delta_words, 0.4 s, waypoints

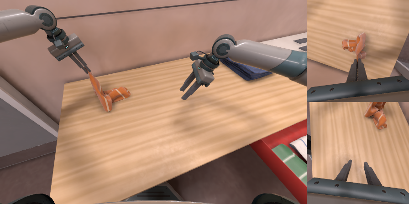R 154 453 435, -37 93 0, 0 -1 100, 49. L -353 400 553, 17 97 16, -74 24 -63, 4. Base. Head 0 50. Camera 1434, 0 77 64, 100 0 0

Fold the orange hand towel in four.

R right 9 up 23 away 3 tipleft 7 open 3 L right 40 up 69 near 12 tipaway 2 ccw 10 tipright 2 open 2 B500500500
